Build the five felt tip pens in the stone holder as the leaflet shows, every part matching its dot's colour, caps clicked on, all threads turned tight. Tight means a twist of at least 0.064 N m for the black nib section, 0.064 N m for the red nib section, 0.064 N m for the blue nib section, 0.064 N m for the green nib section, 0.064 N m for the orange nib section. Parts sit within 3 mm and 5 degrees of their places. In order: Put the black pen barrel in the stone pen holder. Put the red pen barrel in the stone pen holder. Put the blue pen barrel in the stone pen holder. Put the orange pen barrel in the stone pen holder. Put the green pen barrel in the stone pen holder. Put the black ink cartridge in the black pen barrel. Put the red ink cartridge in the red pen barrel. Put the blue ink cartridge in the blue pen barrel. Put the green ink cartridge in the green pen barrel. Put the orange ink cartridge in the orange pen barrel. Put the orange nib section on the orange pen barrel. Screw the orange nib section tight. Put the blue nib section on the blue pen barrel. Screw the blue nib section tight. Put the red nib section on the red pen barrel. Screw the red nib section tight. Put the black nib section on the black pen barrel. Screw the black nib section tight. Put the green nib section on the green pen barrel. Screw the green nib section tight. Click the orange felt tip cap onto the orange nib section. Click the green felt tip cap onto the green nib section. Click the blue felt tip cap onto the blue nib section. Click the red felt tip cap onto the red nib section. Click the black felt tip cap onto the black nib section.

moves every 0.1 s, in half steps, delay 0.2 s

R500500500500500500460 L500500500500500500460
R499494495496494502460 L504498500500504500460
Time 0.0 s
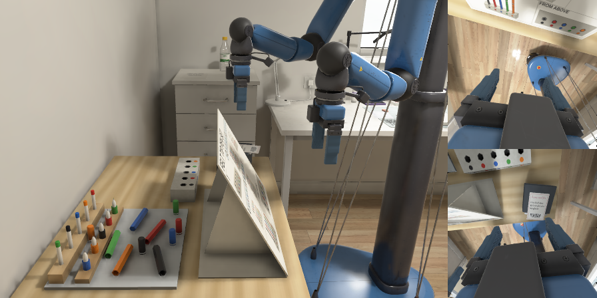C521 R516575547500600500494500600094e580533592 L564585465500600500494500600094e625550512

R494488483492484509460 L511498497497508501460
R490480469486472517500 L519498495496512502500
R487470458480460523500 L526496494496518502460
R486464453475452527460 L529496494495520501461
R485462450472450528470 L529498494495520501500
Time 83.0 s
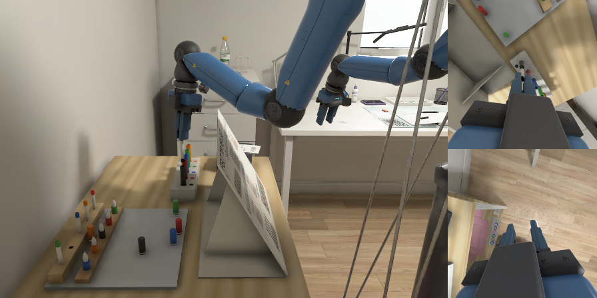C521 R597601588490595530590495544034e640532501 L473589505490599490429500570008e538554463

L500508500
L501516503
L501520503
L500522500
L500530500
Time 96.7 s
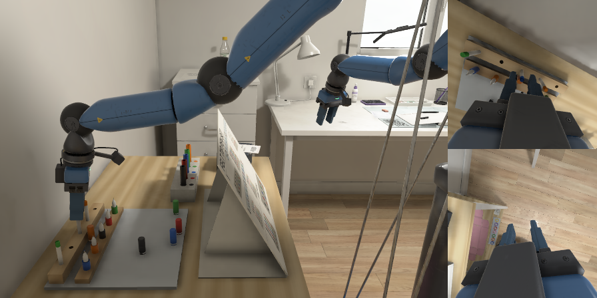C521 R597601588490595530590495544034e640532501 L416616443486599496473500596028e501536444

hold
hold
hold
hold
L502496501
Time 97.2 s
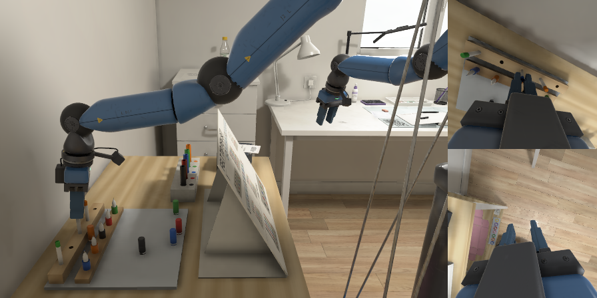C521 R597601588490595530590495544034e640532501 L417616443486599496474500596008e501536444

L500482500
L499466502
L503454504
L506450510
L515448532499502497500
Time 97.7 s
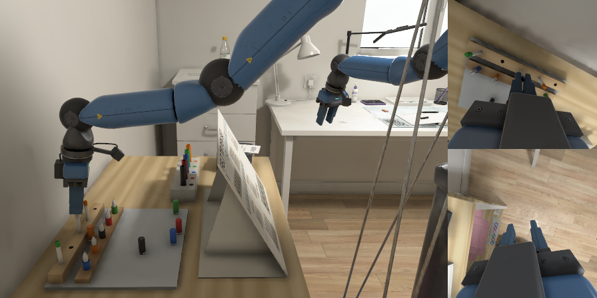C521 R597601588490595530590495544034e640532501 L416611444486599496474500596008e504538444

L526448555498506495500
L538454572499508493500
L544460582499508493500
L548464587500508496500
L551466586500508496500
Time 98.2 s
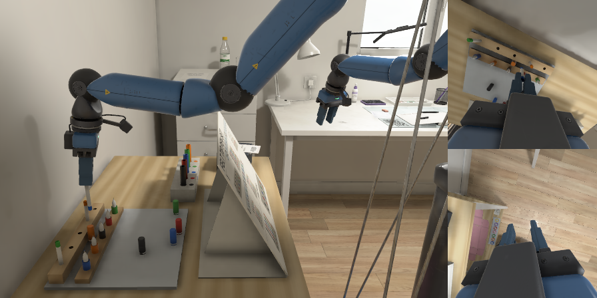C521 R597601588490595530590495543034e640532501 L422598455489599496477501597008e508541448

L555470586500508496500
L555474586502510496500
L557478587504510497500
L559482588502508496500
L560486586501508498500
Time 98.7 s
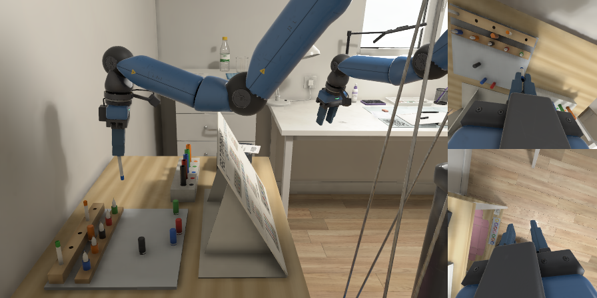C521 R597601588490595530590495543034e640532501 L438588481492600497486502599008e518546459

L560490586503508499500
L563494585503508499500
L561496584502508501500
L561498584501508503500
L560498581500506504500
